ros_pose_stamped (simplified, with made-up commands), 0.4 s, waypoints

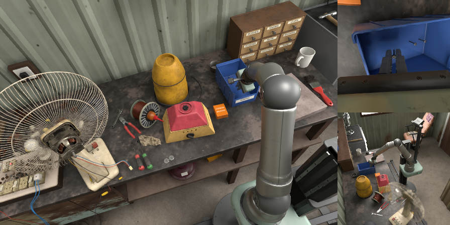R -125 -560 92, 0 -43 -91, 1 -91 43, 8. Camera 332 111 975, -5 -59 -81, -96 26 -13
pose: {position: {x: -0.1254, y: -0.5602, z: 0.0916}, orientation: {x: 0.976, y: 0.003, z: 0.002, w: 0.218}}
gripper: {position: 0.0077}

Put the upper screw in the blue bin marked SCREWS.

pose: {position: {x: -0.1247, y: -0.5610, z: 0.0460}, orientation: {x: 0.976, y: 0.003, z: 0.001, w: 0.218}}
gripper: {position: 0.0000}
